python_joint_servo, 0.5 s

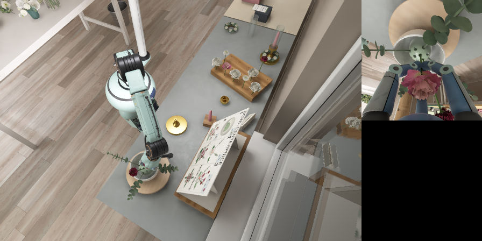R joints 40 42 78 -15 66 47, 374 -413 164, -31 -12 -94, 19 -98 7, 0, tips 0 -9 145, 6 4 144, -7 4 144. Torso joints 303. Base. Camera 760 -616 1236, -30 40 -87, 87 49 -7
arm.servo_j([0.695, 0.728, 1.360, -0.258, 1.155, 0.818])
arm.gripper.move(0.000)
arm.move_thumb(0.000, -0.009, 0.145)
arm.move_index(0.006, 0.004, 0.144)
arm.move_middle(-0.007, 0.004, 0.144)
torso.move(0.303)
base.move(0.000, 0.000, 0.000)

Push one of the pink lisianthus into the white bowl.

arm.servo_j([0.695, 0.730, 1.363, -0.258, 1.152, 0.819])
arm.gripper.move(0.025)
arm.move_thumb(0.000, -0.025, 0.145)
arm.move_index(0.021, 0.012, 0.146)
arm.move_middle(-0.021, 0.013, 0.145)
